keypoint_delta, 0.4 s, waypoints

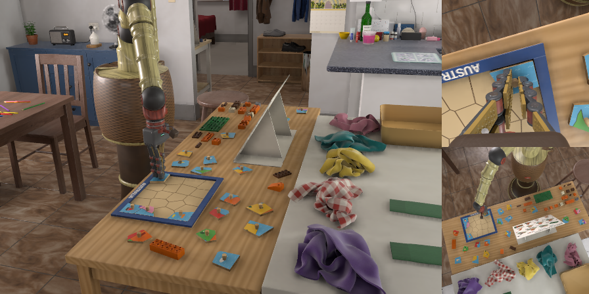R -242 687 1445, 0 100 1, 50 0 86, 9. Base. Camera 725, -1 38 92, 100 3 0

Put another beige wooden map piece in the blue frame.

R498502502505500508495500492 B500501500
